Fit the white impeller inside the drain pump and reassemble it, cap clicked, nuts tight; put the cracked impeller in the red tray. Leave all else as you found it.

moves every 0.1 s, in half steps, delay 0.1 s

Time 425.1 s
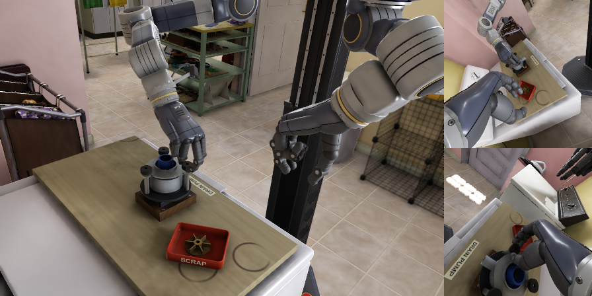C529 R486605414500600500567500426018t515530624i524562625m506562624r490543556l478542551e443549505 L535573363499600500570500429030t515476624i524431625m506431625r490460566l479460559e612539384

hold
hold
hold
hold
R500500503501530501500
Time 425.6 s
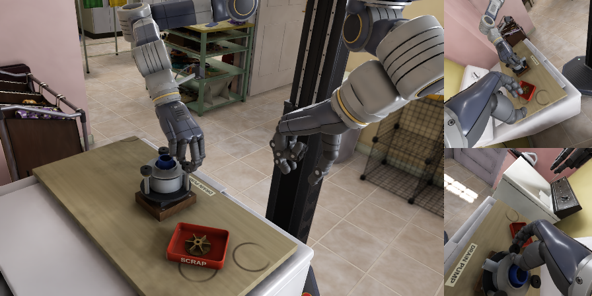C529 R486605414501600500563500423018t515530624i524562625m506562624r490543556l478542551e442549506 L535573363499600500570500429030t515476624i524431625m506431625r490460566l479460559e612539384

R500500503501560501500e492478511
R501498504499570501500
R501500504500570500500
R500500503499570499500t502511497i499496499m499495499
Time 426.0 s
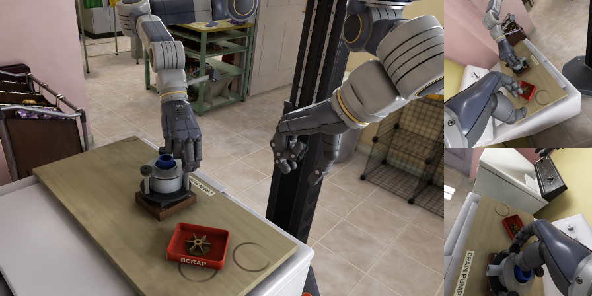C529 R486605414500600500526500403018t515530624i524562625m507563624r490543556l478542551e441544506 L535573363499600500570500429030t515476624i524431625m506431625r490460566l479460559e612539384

R501500504500576500500
R501498501500586500500
R501498501500590500500
R501498501499592501500e538520431
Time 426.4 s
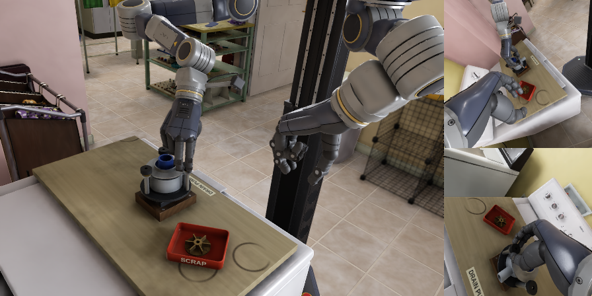C529 R487605414500600500467500406017t515530624i523563625m506563625r490543556l478542551e445549498 L534573363499600500570500429030t515476624i524431625m506431625r490460566l479460559e612539384

R501500501499592501500
R501498501500588500500e551518429
R500498503500560500500
R500500503500524500500
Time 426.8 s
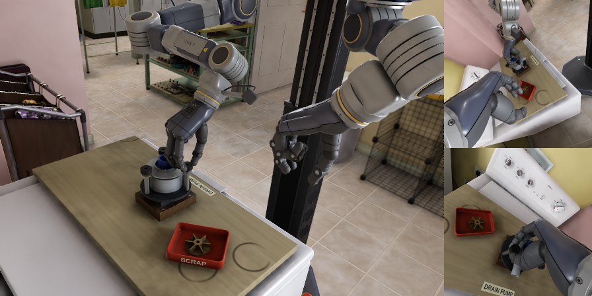C529 R487605414500600499416499445018t515530624i523563625m506563625r490543556l478542551e454552485 L535573363499600500570500429030t515476624i524431625m506431625r490460566l479460559e612539384

hold
R500498503
Rt502509498m500496498
Rt501504499i500498499m500498499
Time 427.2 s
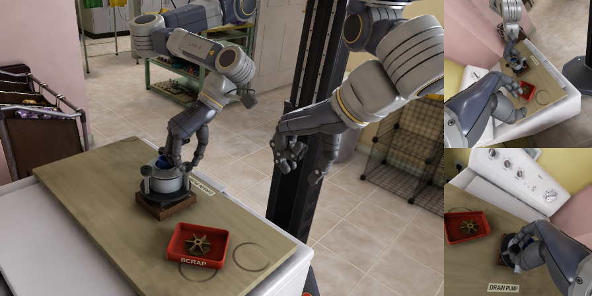C529 R487605414500600499414499449018t515530624i523563625m506563625r490543556l478542551e455552484 L534573363499600500570500429030t515476624i524431625m506431625r490460566l479460559e612539384

R500498503501494499500t500499500i500501500m500501500
R500498503501460499500t500498500i500502500m500502500e475486528
R500496503500418500500t500497500i500503500m500503500
R500496503500396500500i500503500m500503500e445480584
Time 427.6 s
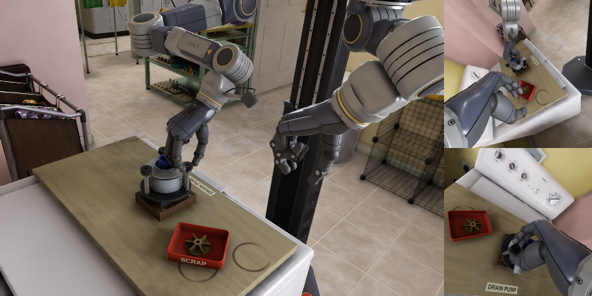C529 R487605413500600500427501432022t515528624i523564625m505565625r490543556l478542551e449550491 L535573363499600500570500429030t515476624i524431625m506431625r490460566l479460559e612539384

R500496506500392500500e452474582
R500496506500402500500m500502500r500500503l500499503e465458561
R500496503499418499500i500501500r500499504
R499496501499426499500t500499500m501501500r500498507l501498506
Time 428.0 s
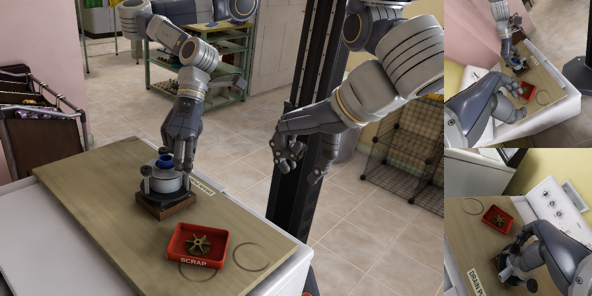C529 R487604414499600501494501400026t515526624i523567625m505568625r490542558l478541552e442543504 L534573363499600500570500429030t515476624i524431625m506431625r490460566l479460559e612539384

R499498501499430499500l500499503
R499496501499432499500r500500503l500500502
R500498503500432500500r500500502l500500502
R501500504500426500500r500500502e510522482
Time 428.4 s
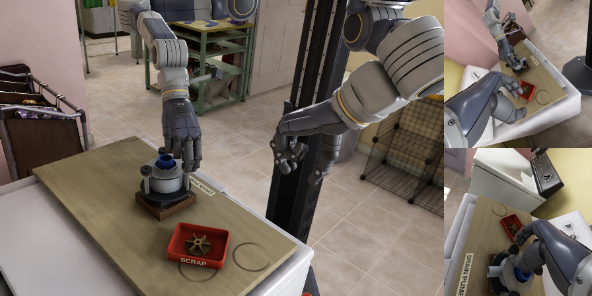C529 R486604413500600500545500411027t515526624i523568625m506568625r490541563l478540556e441545506 L535573363499600500570500429030t515476624i524431625m506431625r490460566l479460559e612539384

R501500504500420500500
R501498501500414500500r500500501l501500501e525520449
R503502503500404500500l501500501
R501502501500396500500e551498409
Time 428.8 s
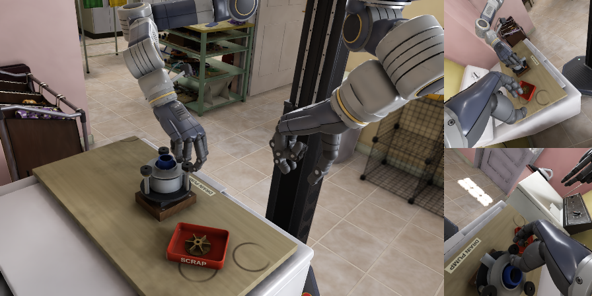C529 R486604414500600501589501454027t515526624i523568625m506568625r490541565l479540558e447549495 L534573363499600500570500429030t515476624i524431625m506431625r490460566l479460559e612539384

R500502503500392500500l500499501
R500500503500390500500
R501502504500390500500e596474395
R501502504500398500500
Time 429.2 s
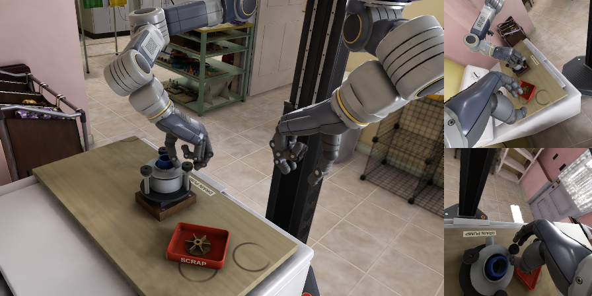C529 R487605413501600500594499534027t515526624i523568625m506568625r490541566l478539559e463545473 L534573363499600500570500429030t515476624i524431625m506431625r490460566l479460559e612539384

R499498504499438501500
R499498507500478503500
hold
hold
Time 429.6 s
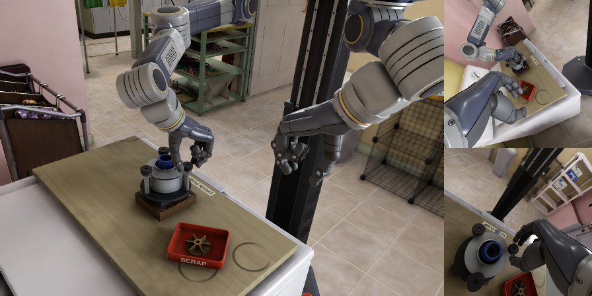C529 R487605413501600501574499567027t515526624i523568625m506568625r490541566l478539560e471543467 L535573363499600500570500429030t515476624i524431625m506431625r490460566l479460559e612539384

hold
hold
R501500501499502501500t500504500i500496500m500495500
R500500503499510501500
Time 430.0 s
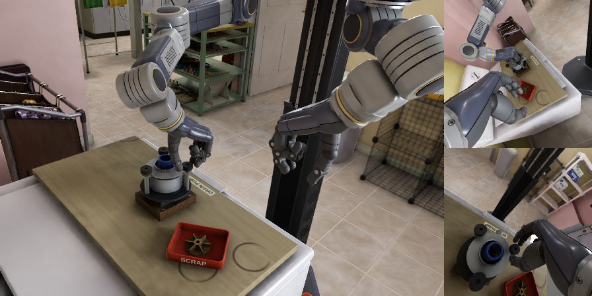C529 R487605413500600500574500567027t515526624i523568625m506568625r490541566l478539560e471543467 L534573363499600500570500429030t515476624i524431625m506431625r490460566l479460559e612539384

R499500507500548500500i500496500m500495500
R499500507500588500500t500503500i500501500m500496500e420518572
R497500506499606499500i500499500m500499500
R497498506499610499500t502507498i500497499m500498498r500500498l501501498e420522601
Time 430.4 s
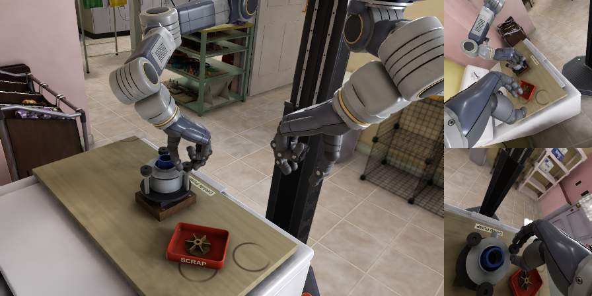C529 R487605413499600500596501528020t514529624i524565625m506562626r490541566l478539560e456547480 L535573363499600500570500429030t515476624i524431625m506431625r490460566l479460559e612539384

R500498506500612500500t503509498i499496499m500497498r500500497
R503498506500610500500t503507498i499496499m500496498r500500497l501501497e447508594
R503498506499598499500t502508498i499494499m499494498r500500497e458484577
R501498504497586497500t502508498r500500497l500500498e469462554
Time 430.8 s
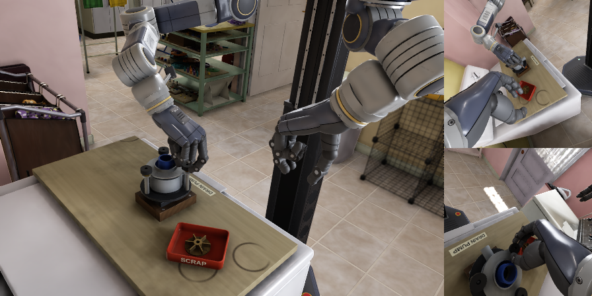C529 R486605413499600501586501448018t514530624i523564625m507562625r490541563l479540557e444547500 L534573363499600500570500429030t515476624i524431625m506431625r490460566l479460559e612539384

R501498504499580499500i500495499m500496499r500500497l500500498
R501498504499572501500t502509498r500500497l500500498
R503498503499564501500
R504498504499562499500i499496499r500501497l500501498e500480497
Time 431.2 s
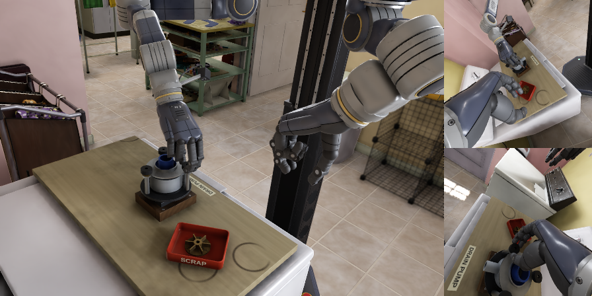C529 R486605414499600501543501410018t514530624i524564625m506562625r490541559l479540554e441536505 L535573363499600500570500429030t515476624i524431625m506431625r490460566l479460559e612539384

R504500504500566497500e503526497
R503498503500572500500e508568494
R501498501500578500500t504509498r500501499l500501498
R501498501500588500500
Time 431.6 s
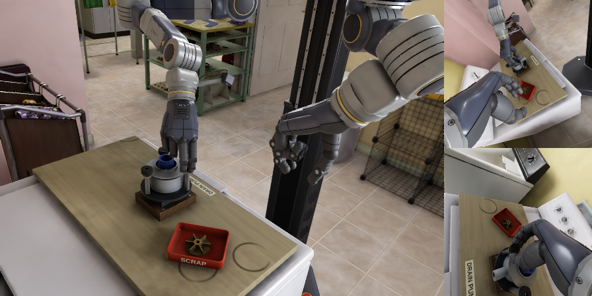C529 R486605414500600501493501400018t514530624i524563625m506562625r490541557l478541552e442545503 L534573363499600500570500429030t515476624i524431625m506431625r490460566l479460559e612539384

R501498501499598501500
R503498500499606501500e551526415
R501498499500606500500
R500498500501574501500
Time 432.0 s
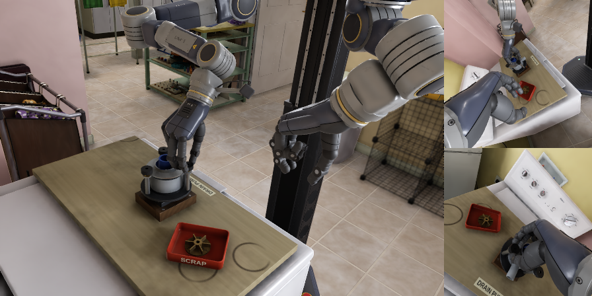C529 R486605414501600499427500431018t514529624i524563625m506561625r490542556l478542551e452551487 L534573363499600500570500429030t515476624i524431625m506431625r490460566l479460559e612539384

hold
R500498503501506501500
hold
hold
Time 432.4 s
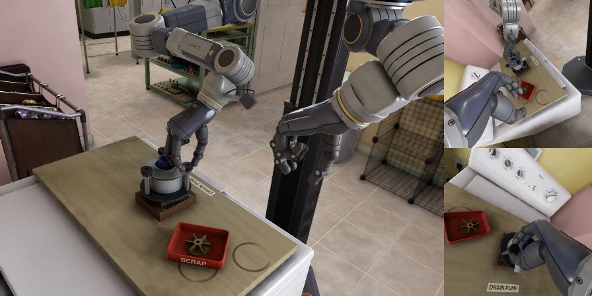C529 R486605414500600500414500449018t514529624i524563625m506561625r490542556l478542551e455552484 L535573363499600500570500429030t515476624i524431625m506431625r490460566l479460559e612539384

R501498501500498500500t502507498i499498499m500498499r500501500
R501498501500490500500t500502500i500499500m500499500r500501500e494494506
R500498500500452500500t500499500i500501500m500501500r500499500e470484535
R500496500503412500500t500497500i500502500m500502500r500499500
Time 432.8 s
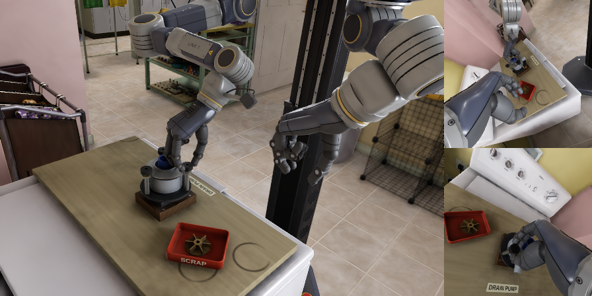C529 R486605414500600499418500443019t513528624i524564625m506562625r490543556l478542551e452551488 L535573363499600500570500429030t515476624i524431625m506431625r490460566l479460559e612539384

R500496506503394500500t501497500i500504500m500504500e445476584
R500496506500392500500e455466577
R500496506499406499500i500502500m500504500r500500501l500499501e469460557
R500496503499422499500t501500500i500501500r500498503l500499503
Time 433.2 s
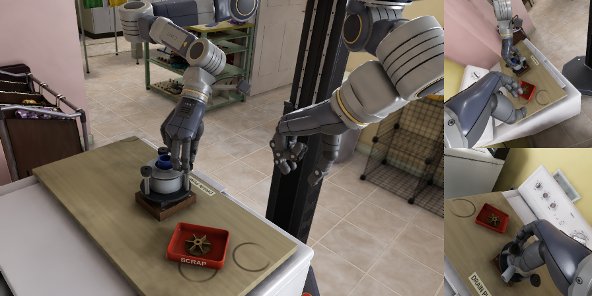C529 R486604414499600501482501402026t514525624i524567625m506566625r490542556l478542551e442543503 L534573363499600500570500429030t515476624i524431625m506431625r490460566l479460559e612539384

R500496503500430497500i500501500r500499506l500499503
R499496501501432499500l501499506
R499498501500432500500r500500503l500499504
R500498503499432499500r500500502l500500503
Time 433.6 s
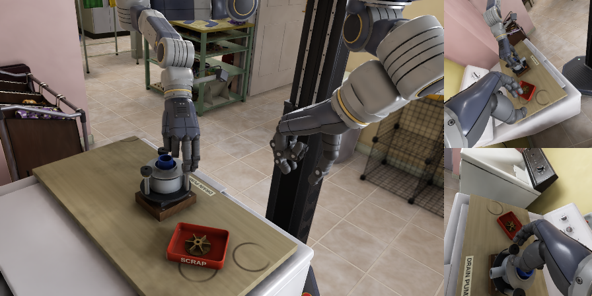C529 R486604414500600501535501406028t515525624i524568625m506568625r491541562l478540556e441543506 L535573363499600500570500429030t515476624i524431625m506431625r490460566l479460559e612539384

R500500503499426499500r500500502l500500502e511528480
R501500504500420500500
R503500503500414500500r499500502e527520445
R503502503500404500500l501500501
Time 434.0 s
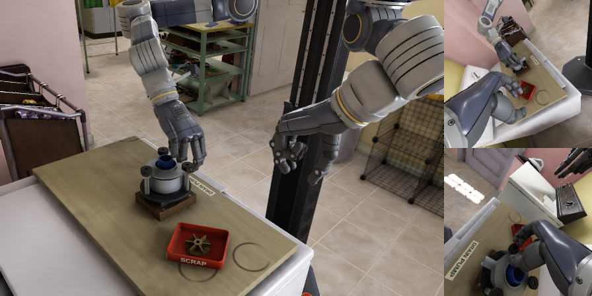C529 R486604414500600501580501440028t515525624i524568625m506568625r490541564l478540558e445548499 L534573363499600500570500429030t515476624i524431625m506431625r490460566l479460559e612539384

R500502503499394501500e551496409
R500502503500390500500r500500501
R500500503500390500500l500499500
R501502504500390500500
